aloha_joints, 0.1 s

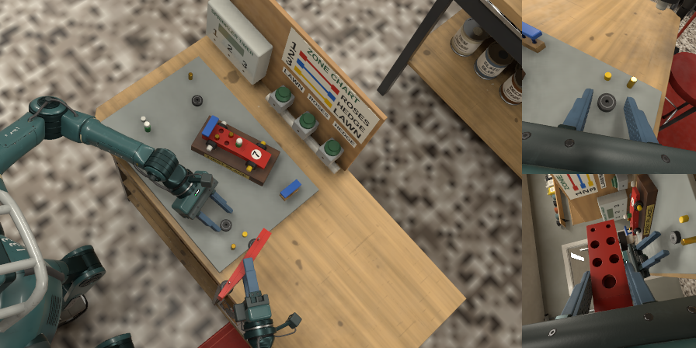R joints 36 51 -36 95 -39 47 12, 516 -143 173, 28 96 0, -1 0 -100, 44. L joints 50 33 -60 100 -117 46 -5, 534 4 52, 42 -70 -58, -85 -52 0, 45. Torso joints 341. Base. Camera 299 -289 1420, 26 24 -94, 88 -46 12
[0.873, 0.576, -1.044, 1.745, -2.050, 0.799, -0.082, 0.41, 0.625, 0.884, -0.633, 1.665, -0.675, 0.829, 0.217, 0.40, 0.341, 0.000, 0.000, 0.000]

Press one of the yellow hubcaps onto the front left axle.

[0.858, 0.531, -1.062, 1.687, -2.078, 0.767, -0.098, 0.41, 0.624, 0.884, -0.632, 1.666, -0.675, 0.828, 0.217, 0.31, 0.341, 0.000, 0.000, 0.001]
